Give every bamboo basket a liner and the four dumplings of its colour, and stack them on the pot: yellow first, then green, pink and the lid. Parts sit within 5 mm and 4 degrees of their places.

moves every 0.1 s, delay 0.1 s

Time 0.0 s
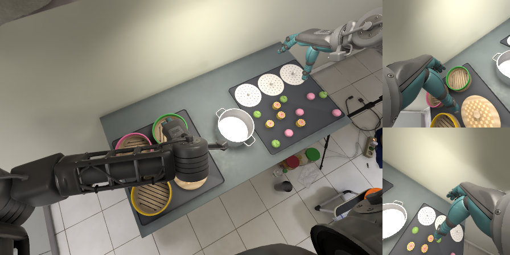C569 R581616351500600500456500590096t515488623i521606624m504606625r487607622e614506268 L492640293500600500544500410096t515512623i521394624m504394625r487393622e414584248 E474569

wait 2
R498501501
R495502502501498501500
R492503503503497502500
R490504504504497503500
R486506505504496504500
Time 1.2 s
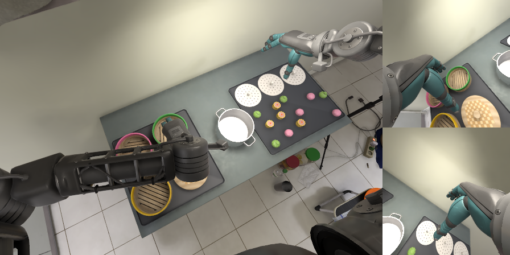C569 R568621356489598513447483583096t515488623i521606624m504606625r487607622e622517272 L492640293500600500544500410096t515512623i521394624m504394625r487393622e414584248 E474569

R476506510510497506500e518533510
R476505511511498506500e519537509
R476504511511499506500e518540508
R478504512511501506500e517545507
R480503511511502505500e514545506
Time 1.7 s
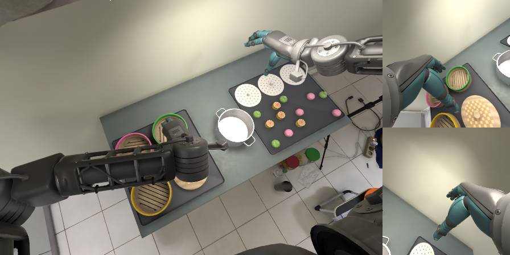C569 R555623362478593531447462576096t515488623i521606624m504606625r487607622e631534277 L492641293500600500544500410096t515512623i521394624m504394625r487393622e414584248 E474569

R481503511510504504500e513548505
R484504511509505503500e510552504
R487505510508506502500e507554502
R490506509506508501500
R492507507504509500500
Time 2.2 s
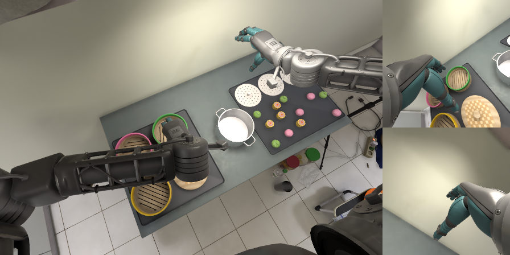C569 R547625368477585547456448573096t515488623i521606624m504606625r487607622e637560280 L492640293500600500544500410096t515512623i521394624m504394625r487393622e414584248 E474569

R494510505502509499500
R496513503501509498500e494553495
R498515501498508497500e491553492
R499517498496508497500e488553490
R499519495494507496500e485551488
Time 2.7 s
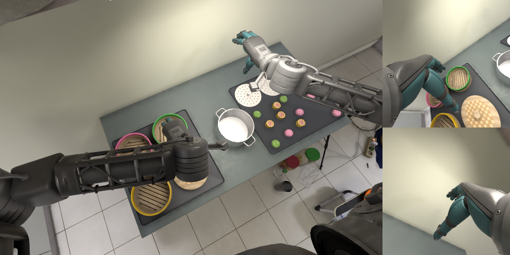C569 R545632370487586550466449579096t515488623i521606624m504606625r487607622e635588277 L492640293500600500544500410096t515512623i521394624m504394625r487393622e414584248 E474569

R498521492492506495500e483548487
R498522489491504496500e480544486
R497523487490503496500e479542485
R497522485489502496500e478538485
R495520484489500496500e477535485
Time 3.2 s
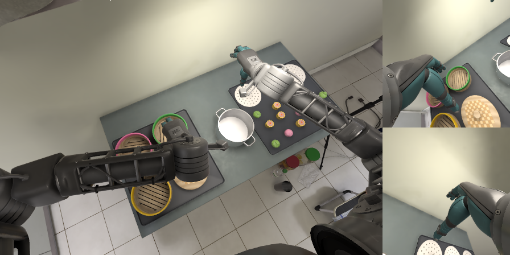C569 R544644364498593536470465589096t515488623i521606624m504606625r487607622e626613270 L492641293500600500544500410096t515512623i521394624m504394625r487393622e414584248 E474569

R494520482489498497500e477531485
R493520481489497498500e476528485
R493518482489497498500e477525486
R493516482490496498500e477521487
R492513483491496499500e479518488
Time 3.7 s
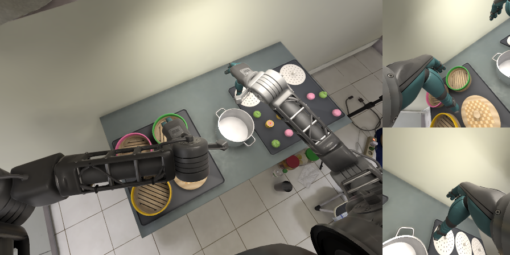C569 R540654354501599516465485592096t515488623i521606624m504606625r487607622e614629262 L492640293500600500544500410096t515512623i521394624m504394625r487393622e414584248 E474569

R493512484492496500500e481515489
R493510486493496500500e483513490
R494508487494496500500e486510492
R495506490495497500500e488508494
R497504492496498500500e491506495
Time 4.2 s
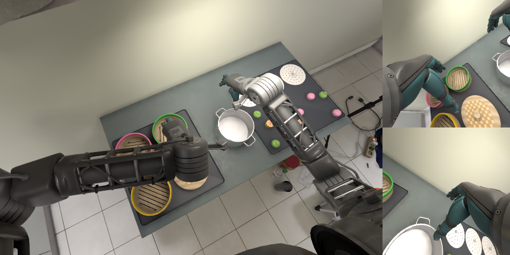C569 R537660345500600503458497591096t515488623i521606624m504606625r487607622e604637256 L492640293500600500544500410096t515512623i521394624m504394625r487393622e414584248 E474569

R497502495497498500500e494504497
hold
R499501500
hold
R500500500
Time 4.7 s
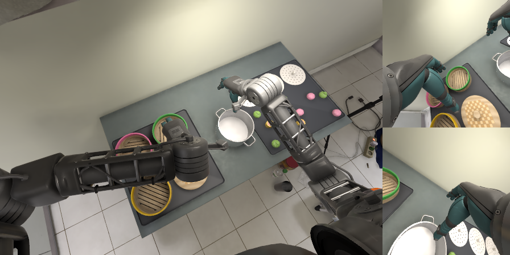C569 R536661343500600500456500590096t515488623i521606624m504606625r487607622e602639255 L492640293500600500544500410096t515512623i521394624m504394625r487393622e414584248 E474569

hold
B500499500
B500493500
B500483501
B500473501
B500463501
B501455501
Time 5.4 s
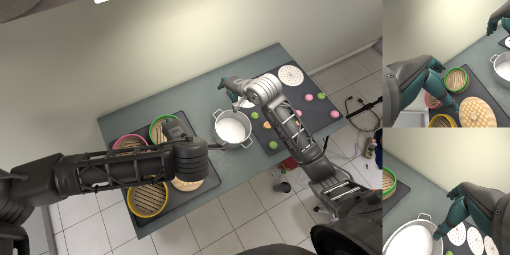C569 R537662343500600500456500590096t515488623i521606624m504606625r487607622e603640254 L493641293500600500544500410096t515512623i521394624m504394625r487393622e415585248 E474569

B501447502
B500441502
B500436502
B500433502
B500430502
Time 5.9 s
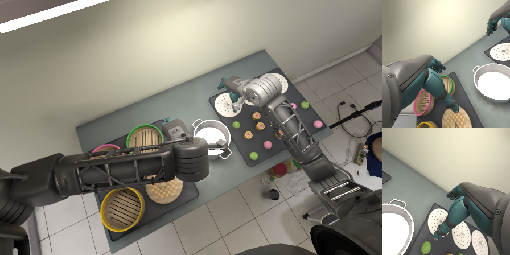C569 R542660343500600500456500590096t515488623i521606624m504606625r487607622e608638255 L498640292500600500544500410096t515512623i521394624m504394625r487393622e420583248 E474569

B500429502
B500430502
B500433502
B499437502
B499441502
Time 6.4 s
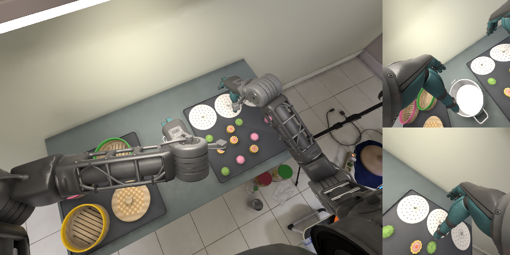C568 R538658348500600500455500590096t515488623i521606624m504606625r487607622e605637260 L495638297500600500544500410096t515512623i521394624m504394625r487393622e417582252 E474569

B500447502
B500455502
B499464501
B499473501
B500483501
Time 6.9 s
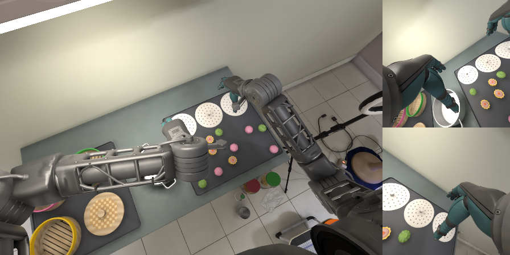C569 R538659342500600500456500590096t515488623i521606624m504606625r487607622e604638254 L494639292500600500544500410096t515512623i521394624m504394625r487393622e416583246 E474569

B501492500
hold
hold
hold
hold
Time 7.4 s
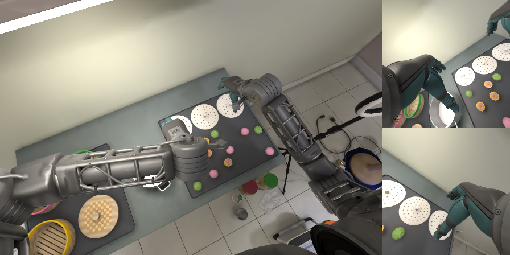C569 R538661343500600500456500590096t515488623i521606624m504606625r487607622e604639255 L494641293500600500544500410096t515512623i521394624m504394625r487393622e416584248 E474569

hold
hold
E501500
E516500
E544500
E574500
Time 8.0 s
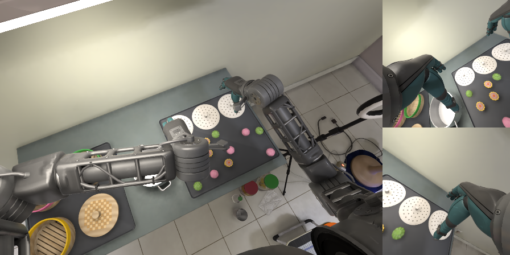C569 R539661343500600500457500590096t515488623i521606624m504606625r487607622e604639254 L495641293500600500543500410096t515512623i521394624m504394625r487393622e416584249 E475569

E591500
E587500
E562500
hold
hold
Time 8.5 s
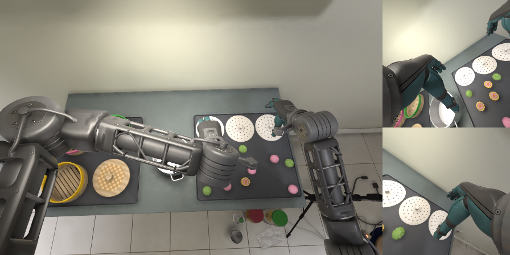C569 R573659318500600500496500600096t515488623i521606624m504606625r487607622e598637211 L513639290500600500504500400096t515512623i521394624m504394625r487393622e423582280 E498569

hold
hold
hold
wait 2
Le498515496
Le498534490
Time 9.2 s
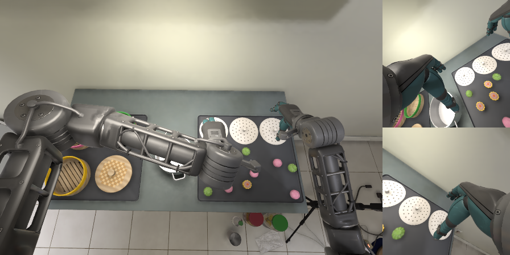C569 R577659314500600500501500600096t515488623i521606624m504606625r487607622e597637206 L516639289500600500499500400096t515512623i521394624m504394625r487393622e426582284 E500569

Le497543486
Le499544483
L500501500e501542481
Le503541479
L500501499e505539477
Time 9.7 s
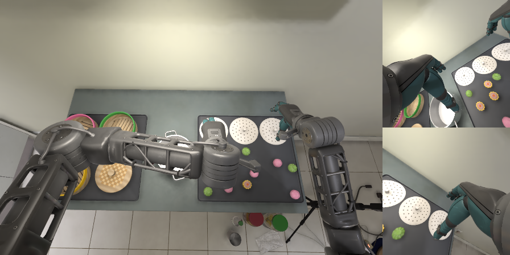C569 R577659314500600500501500600096t515488623i521606624m504606625r487607622e597637206 L516639289500600500499500400096t515512623i521394624m504394625r487393622e425602277 E500569

Le507537475
Le509535473
L500501500e511533472
Le513531471
L500501499e514529469
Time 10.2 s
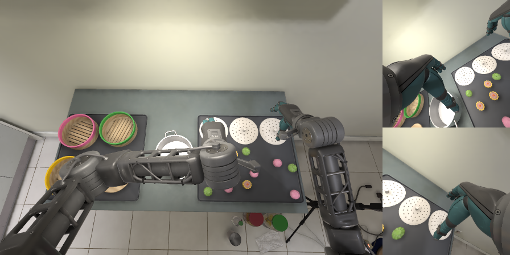C569 R577659314500600500501500600096t515488623i521606624m504606625r487607622e597637206 L516639289501600500499500400096t515512623i521394624m504394625r487393622e429622263 E500569

Le516526468
L501501499500501501500e518524467
Le520522466
Le521519464
Le522517463
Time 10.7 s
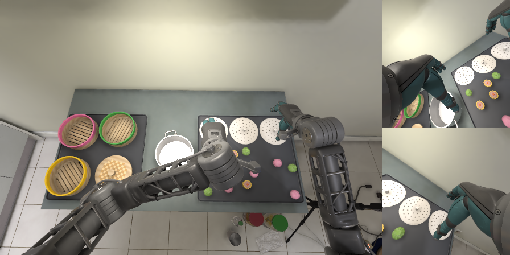C569 R577659314500600500501500600096t515488623i521606624m504606625r487607622e597637206 L516639289500600499499499400096t515512623i521394624m504394625r487393622e438635246 E500569

Le523514463
Le518509472
hold
hold
hold
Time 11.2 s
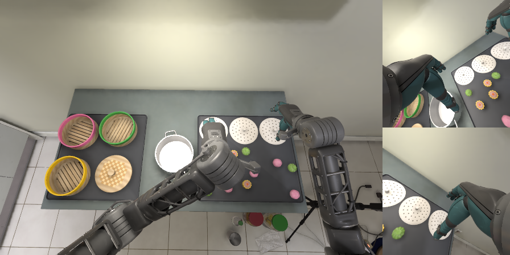C569 R577659314500600500501500600096t515488623i521606624m504606625r487607622e597637206 L516639289500600499499499400096t515512623i521394624m504394625r487393622e447641231 E500569

hold
hold
hold
Ri501500500m501500500r500484501
Ri502500500r500456492
Rm502500500r502437465
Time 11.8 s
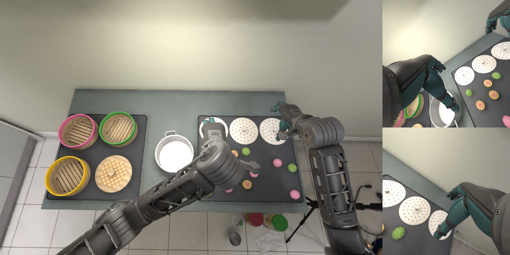C569 R577659314500600500501500600096t515488623i522606624m504606625r487598623e597637206 L516639289500600500499500400096t515512623i521394624m504394625r487393622e447641231 E500569

Ri502500500r503451448
Rr503477456
Rr501496478
Rr500499493
Rt500503501i500496501m500496500r500500496 L499500500t500497501i500503501m500504500r500504500
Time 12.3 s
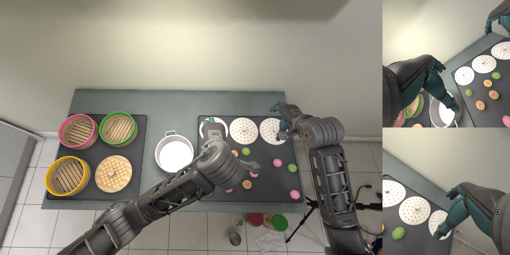C569 R577659314500600500501500600096t515488623i524605624m506606625r490540570e597637206 L516639289500600500499500400096t515512623i521394624m504394625r487393622e447641231 E500569

R496502501t500512501i500485501m500488500 L494500501t500489501i500512501m500512500r500512500e492500503
R491504502m500488500 L488500502t500488501m500512500r500512500e483499509
R480508503500498500500t500513500i500489500m500488500 L474500505t500487500i500512500m500512500r500512500e473501507
R471512505500496500500t500511500i500489500m500488500 L461500507500501500500t500489500i500511500m500512500r500512500e465503499
R461516506500494500500t500513500i500488500m500488500 L451500508501503499500t500488500i500512500m500512500r500512500e459504492
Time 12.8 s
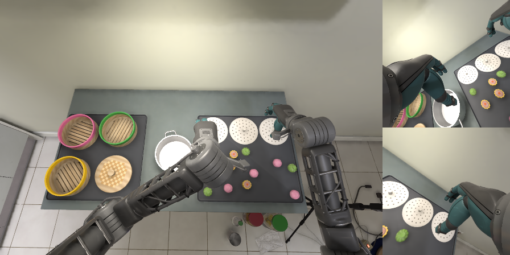C569 R572662315500600500499500600074t515502624i524590626m506592625r490540566e595638207 L508639291500600500499500400075t515498624i521409625m504408625r488408622e441641234 E500569

R456519507500492500500t500514500i500489500m500488500 L446499509501504499500t500487500i500511500m500512500r500512500e454502488
R454520507500490500500t500512500i500488500m500488500 L443500509501505500500t500488500i500511500m500512500r500512500
R454520508500490500500t500510500i500489500m500488500 L443499509501506500500t500490500i500511500m500511500r500511500
R453520508500491500500t500509500i500494500m500493500 L444500509501507500500t500493500i500505500m500505500r500505500
R453520507500491500500t500502500i500496500m500495500 L444500510501507499500t500498500i500504500m500504500r500503500
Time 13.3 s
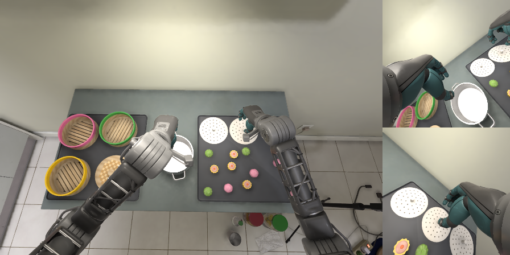C569 R551671319501600499485501599041t515518624i524573626m506575625r490540566e587641213 L482639295501600501491501400043t515482624i521425626m504425625r488425622e417641227 E500569

R454520507500490500500t500503500m500497500 L443500510502507499500t500498500
R455522507500490500500t500500499i500498500m500499500 L444499509502506500500t500498499i500504499
R462525506501492501500t500506499i500496499m500497499r500500498 L444499509501506500500t500498500i500501500r500501500
R472527505501495501500t500501500i500499500m500499500r500500499 L444500510501507499500
R485524502500497500500t500505499i500498499m500497499 L443501509502507499500
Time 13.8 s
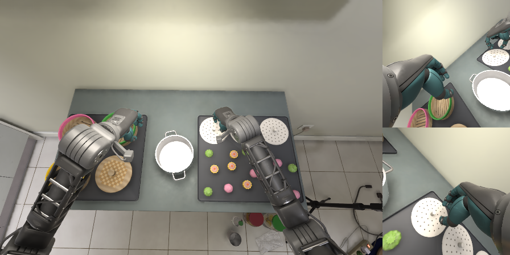C569 R526684323500600500468500595028t515525624i524567625m506569625r490540566e577643220 L449639301502600504477504403034t515478624i521430625m504429625r488428622e393634215 E500569

R493517501t500499500i500502500m501500500r500500501 L443501508502506500500
R499509500 L444501506501506500500
Rt500498501m500501501 L444503504501507499500
L443505500502507499500e492491474
L443507497502506500500e498496476
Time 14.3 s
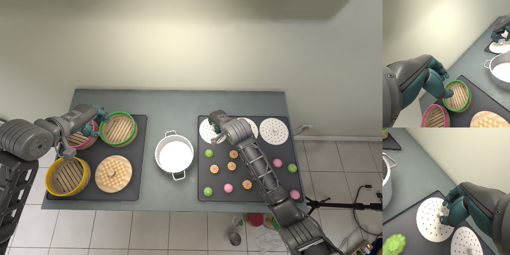C569 R523690323501600500466501594029t515525624i524568625m506569625r490540566e574644221 L419640304504600506465507407034t515477624i521429626m504429625r488428622e377623201 E500569

R501500500 L446510492501506500500e499495477
L446512489501507500500
L448515483501507500500
L451517478502507500500
L456521471501507500500
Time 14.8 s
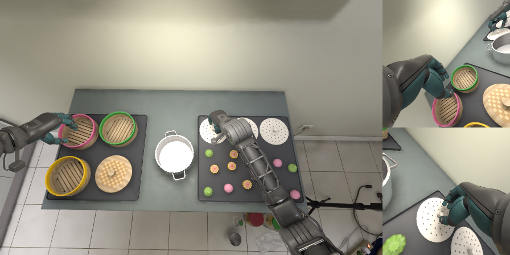C569 R523690323500600500466500594029t515524624i524568625m506569626r490540566e574644221 L391646298506599508454510412034t515477624i521429626m504429625r488428622e376620189 E500569

L461524466501507500500
L467525462501507500500
L472526458501507500500
L475528456501507500500
L477528456501507500500
